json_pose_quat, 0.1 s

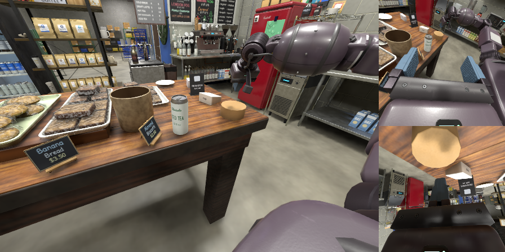R 530 -578 1167, 42 -30 -86, 55 84 -2, 0. L 434 78 1353, 18 -98 -10, -98 -19 7, 94. Camera 195 -55 1340, 66 -52 -54, -61 -79 0
{"right": {"position": [0.530, -0.578, 1.167], "rotation": [0.254, 0.273, 0.924, -0.086], "gripper": 0.000}, "left": {"position": [0.434, 0.078, 1.353], "rotation": [0.448, 0.588, -0.454, 0.497], "gripper": 0.094}}

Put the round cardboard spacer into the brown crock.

{"right": {"position": [0.571, -0.597, 1.136], "rotation": [0.287, 0.302, 0.904, -0.094]}, "left": {"rotation": [0.448, 0.588, -0.455, 0.498]}}
